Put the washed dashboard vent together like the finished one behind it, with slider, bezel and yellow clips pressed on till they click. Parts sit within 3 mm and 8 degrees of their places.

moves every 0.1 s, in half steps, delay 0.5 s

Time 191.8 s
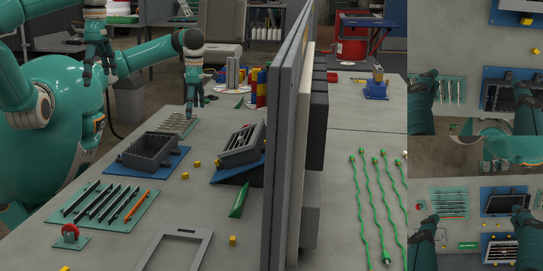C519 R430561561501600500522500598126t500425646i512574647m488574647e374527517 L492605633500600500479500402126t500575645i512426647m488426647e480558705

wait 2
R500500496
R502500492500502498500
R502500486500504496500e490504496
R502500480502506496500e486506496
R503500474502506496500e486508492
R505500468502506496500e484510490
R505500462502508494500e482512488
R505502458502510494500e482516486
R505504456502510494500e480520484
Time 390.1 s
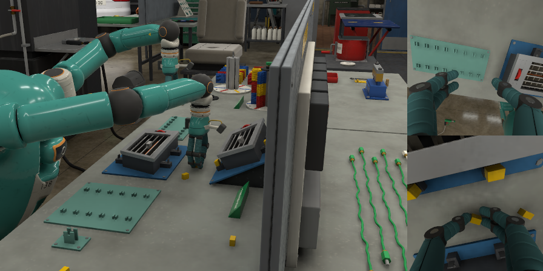C519 R497633583498600497460496408012t500486645i512514646m488517646e450574527 L470602657500600500490500401060t500539645i512462647m488462647e409560695

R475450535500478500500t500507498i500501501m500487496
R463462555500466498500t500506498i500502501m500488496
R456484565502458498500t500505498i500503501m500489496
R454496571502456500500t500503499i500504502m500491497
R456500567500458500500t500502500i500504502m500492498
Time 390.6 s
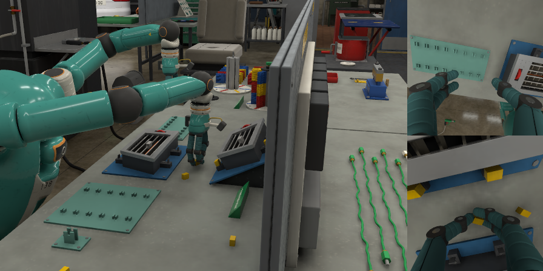C519 R496627584498600497464496407004t500490644i512504642m488518647e450571528 L470602657500600500490500401060t500539645i512462647m488462647e409560695

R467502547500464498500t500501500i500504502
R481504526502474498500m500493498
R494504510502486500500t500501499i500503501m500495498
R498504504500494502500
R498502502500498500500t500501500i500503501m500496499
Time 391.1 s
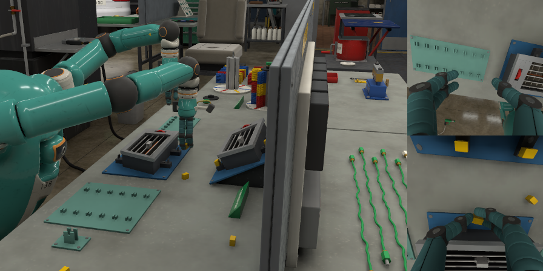C519 R485622599499600497496497400007t500489645i512507644m488518647e445568539 L470602657500600500490500401060t500539645i512462647m488462647e409560695

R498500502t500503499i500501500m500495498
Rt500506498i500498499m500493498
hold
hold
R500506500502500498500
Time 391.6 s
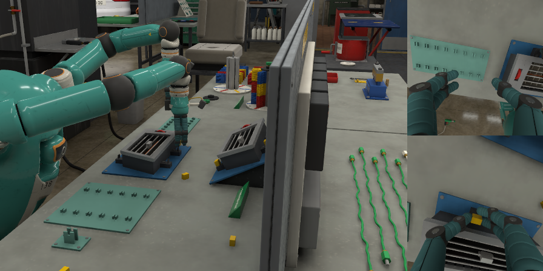C519 R482623605500600498513498401011t500486645i512511646m488517647e444569541 L470602657500600500490500401060t500539645i512462647m488462647e409560695

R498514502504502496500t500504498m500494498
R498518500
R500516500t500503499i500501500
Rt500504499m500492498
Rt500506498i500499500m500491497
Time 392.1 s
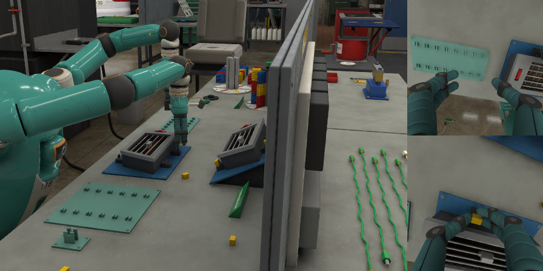C519 R481623605501600498513498401009t500487645i512510645m488517647e445569541 L470602657500600500490500401060t500539645i512462647m488462647e409560695

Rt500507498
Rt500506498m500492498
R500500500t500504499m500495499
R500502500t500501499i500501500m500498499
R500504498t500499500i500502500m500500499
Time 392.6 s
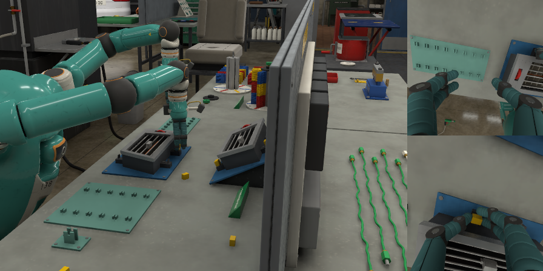C519 R481626605503600500512500401010t500487645i512511645m488517647e445570539 L470602657500600500490500401060t500539645i512462647m488462647e409560695

R500504498t500498500i500503500m500502500
R500502500t500497500i500504500m500503500
R500498500t500496500i500505500m500505500
R498494500t500492500i500507501
R500480500t500494500i500507502m500502500
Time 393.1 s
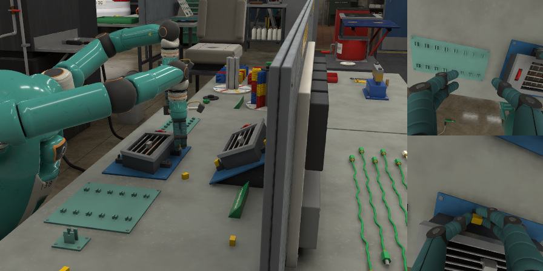C519 R481626605503600500512500401010t500487645i512510645m488517647e446570539 L470602657500600500490500401060t500539645i512462647m488462647e409560695

R500472496
R499480474498498502500i500503501m500499500
R495494454494498506500i500502500
R497510464
R500520488
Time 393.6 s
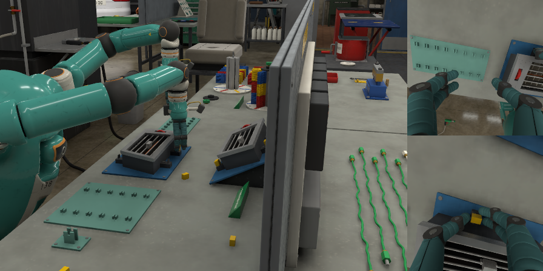C519 R481626605503600500512500401022t500480646i512517645m488522647e445569539 L470602657500600500490500401060t500539645i512462647m488462647e409560695

R500526500
R500534500
R500534496t500497502
Rt500495503
hold
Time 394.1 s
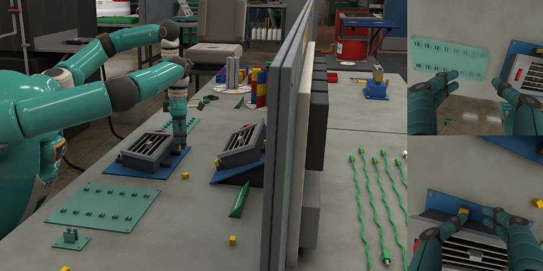C519 R481623598501600498513498401026t500478645i512521647m488521647e448568533 L470602657500600500490500401060t500539645i512462647m488462647e409560695

Rt500494504
R500528494t500491504i500502500m500502500
R500510494t500490505
R500494494494502502500t500489504i500502500
R502488492494518502500t500491503
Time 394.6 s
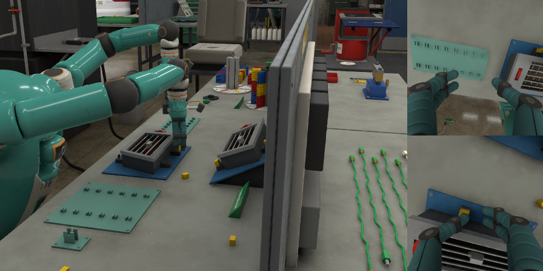C519 R481624599501600500513500401023t500481643i512521647m488521647e448569532 L470602657500600500490500401060t500539645i512462647m488462647e409560695

R502486484496536500500
R505490460498554498500t500503499
R510496434500566500500t500505498e516480434
R512502422500570500500t500505498e514484424
R512502422498572500500
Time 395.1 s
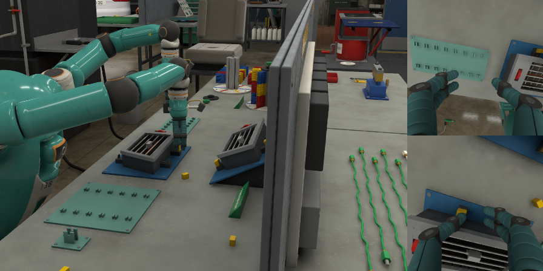C519 R481622597499600498508498400035t500471647i512523647m488523647e448568532 L470602657500600500490500401060t500539645i512462647m488462647e409561694

R510504424498572500500
R510506424500572500500
R510514426500572500500
R510522432500570502500
R507528456500560502500
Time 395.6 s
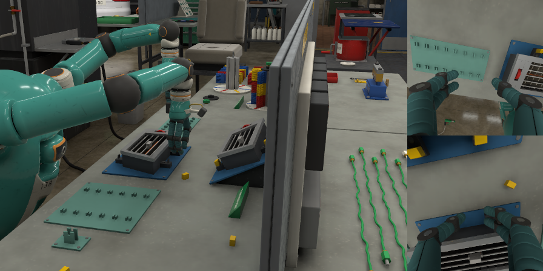C519 R484621581499600497450497413032t500474646i512523647m488523647e451564516 L470602657500600500490500401060t500539645i512462647m488462647e409560695

R504528482500546500500
R500518496498526500500
hold
R500500500
hold
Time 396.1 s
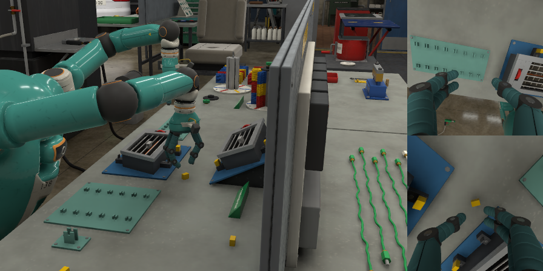C519 R486626563497600499408497461031t500475646i512523647m488523647e452565499 L470602657500600500490500401060t500539645i512462647m488462647e409560695

R500502500t500504500i500496500m500495500
R502516500502496500500t500511500i500495500m500494500
R504528500504494500500t500505500i500495500m500494500
R504524500t500505500i500495500m500494500
R502512500t500503500i500495500m500495500
Rt500501500i500499500m500499500
Rt500506498i500497499m500496498
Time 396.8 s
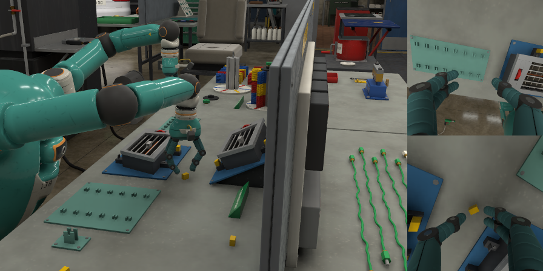C519 R486628563497600499404496471028t500477646i512522647m488521647e452566498 L470602657500600500490500401060t500539645i512462647m488462647e409560695

Rt500511496i500492497m500492497
Rt500516493i500488495m500488495
Ri500487495
R500498500t500512495i500486495m500494498
R500486500t500509497m500498500
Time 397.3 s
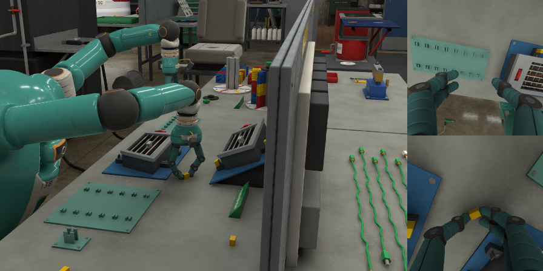C519 R487632563497600500405497469014t500484645i512516647m488514647e452568498 L470602657500600500490500401060t500539645i512462647m488462647e409560695

R498470502500498500500t500507498i500487496m500501501
R490440512500492500500t500506498i500488496m500502501
R477416527500484500500t500503499i500490497m500504502
R453424555500476500500t500502499i500492497m500505502
R430448580498470500500t500500499i500493498m500505502
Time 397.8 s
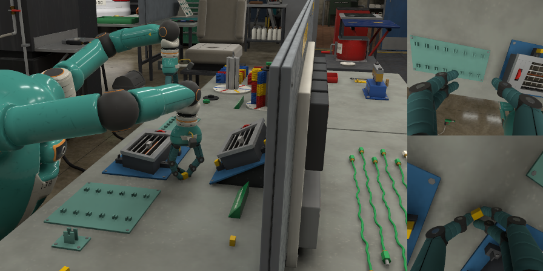C519 R487632563496600500405497469004t500489643i512518647m488503642e452568498 L470602657500600500490500401060t500539645i512462647m488462647e409560695

R420474594498468500500t500500499i500495499m500505502
R416492600500468500500t500501500i500494498m500503501
R414500600500470500500t500505499i500492498m500499500
R414500600500470500500t500509497i500490496m500496498e482488586
R414502600500468500500
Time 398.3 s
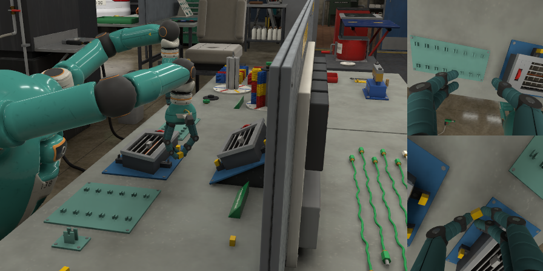C519 R479615571497600500410497456007t500487645i512517647m488507644e450559505 L470602657500600500490500401060t500539645i512462647m488462647e409560695

R416508598500470500500t500507497i500492497m500498499
R426526584502474502500t500505499i500493498m500501501
R442540567502480502500t500504499
R469540537502490500500t500503499i500493498
R490530512t500502499i500494498m500502500
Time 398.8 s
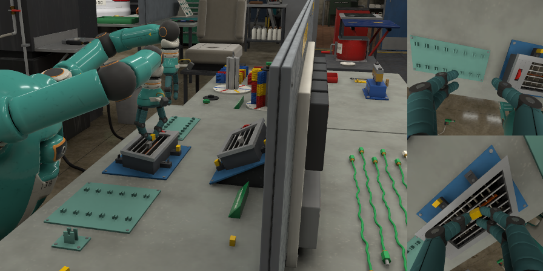C519 R453613601498600498430497429007t500487645i512516647m488507644e446556528 L470602657500600500490500401060t500539645i512462647m488462647e409560695

R500518498500500500500t500501500i500495499m500502501
R502508498m500503501
Rt500501500i500496499
R500502500i500497499
hold
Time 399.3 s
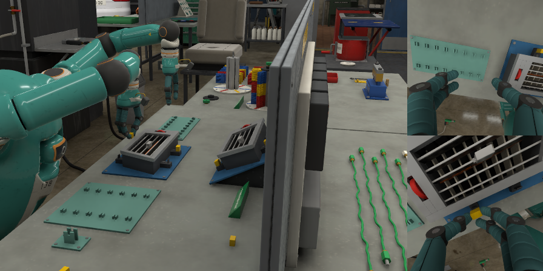C519 R440621616497600498441497419009t500486645i512516647m488508645e442560542 L470602657500600500490500401060t500539645i512462647m488462647e409560695

Rm500501500
hold
R500504500502500498500
R500508502504500498500t500501499i500498499
R500514500
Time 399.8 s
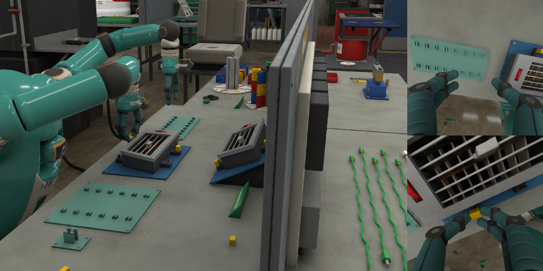C519 R440623616497600498441497419011t500485646i512516647m488511646e442561542 L470602657500600500490500401060t500539645i512462647m488462647e409560695

R500516500
R500510500t500503499i500496499
Rt500506498i500494498m500497499
Rt500508498i500493498m500496499
hold
Rt500504498i500495498m500499499
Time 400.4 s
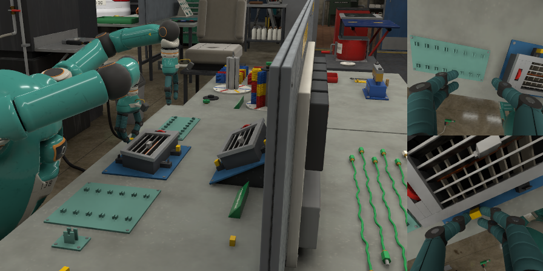C519 R440625616498600500441499419012t500485646i512516647m488511646e443562542 L470602657500600500490500401060t500539645i512462647m488462647e409560695

R500502500t500501499i500498499m500501500
R500504500t500498500i500501500m500503501
Rt500497500i500502500m500504501
Rt500496500i500503500m500505501
R500498500t500496500i500504500m500506500
